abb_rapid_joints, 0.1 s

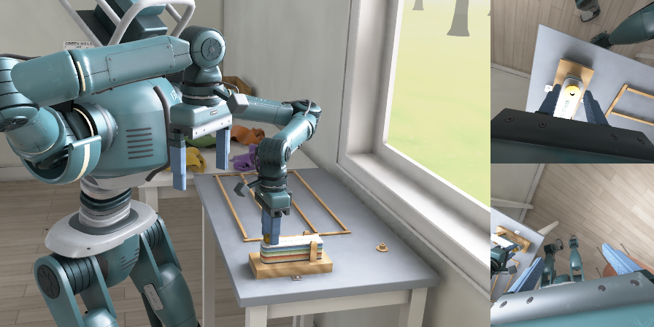R joints 130 45 -100 109 -58 98 -116, 376 -179 359, 0 0 -100, 0 -100 0, 110. L joints 75 47 -88 127 -104 89 -49, 338 148 93, 0 0 -100, -77 64 -1, 44. Torso joints 414. Base. Camera 876 -859 668, -49 81 -33, 85 53 3
T_ROB_R: MoveAbsJ [129.7,45.5,-100.4,109.4,-58.0,98.2,-116.3], vmax, fine, tool0;
T_ROB_R: g_MoveTo 110.0;
T_ROB_L: MoveAbsJ [75.0,46.8,-88.2,127.4,-103.9,88.8,-49.4], vmax, fine, tool0;
T_ROB_L: g_MoveTo 43.8;
Set_torso [413.6];
Set_base [0.0,0.0,0.0];

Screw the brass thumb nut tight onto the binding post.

T_ROB_L: MoveAbsJ [75.1,46.8,-88.1,127.5,-103.7,88.9,-49.5], vmax, fine, tool0;
T_ROB_L: g_MoveTo 45.7;
Set_base [0.0,-0.2,0.0];
